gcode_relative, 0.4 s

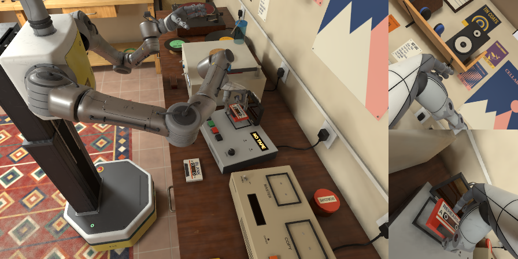R 717 -86 113, 8 -38 -92, 99 14 3, 39, tips 13 13 134, 17 88 135, 7 48 68, -11 47 60. L 577 214 397, 66 -73 17, -67 -68 -30, 104, tips 9 10 133, 25 -112 135, 7 -113 135, -11 -113 131. Camera 420 -833 826, 10 68 -73, 99 -15 0

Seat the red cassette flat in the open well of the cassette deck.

T1 G91 G1 X8.1 Y-0.4 Z-15.3 A0.0 B0.0 C0.0 S23.1
